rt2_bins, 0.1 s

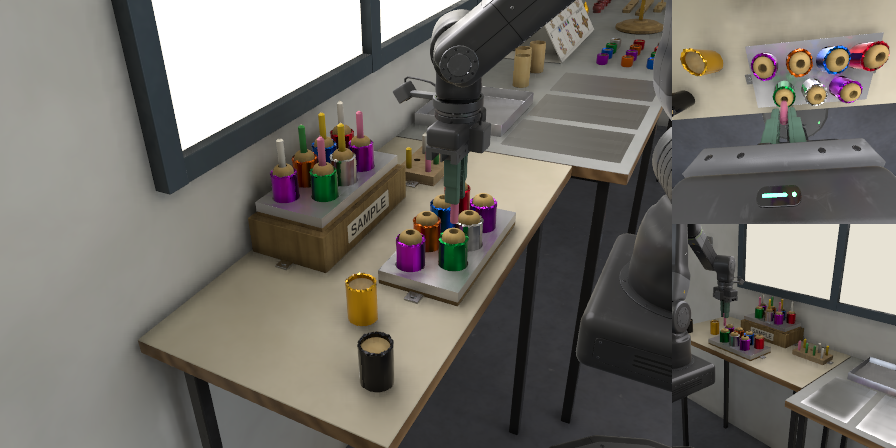R 381 60 153, 0 0 -100, 0 -100 0, 11. Base. Camera 60 863 607, 48 -72 -50, -85 -52 -7

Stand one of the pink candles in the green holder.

0 128 128 123 128 128 128 240 128 128 128
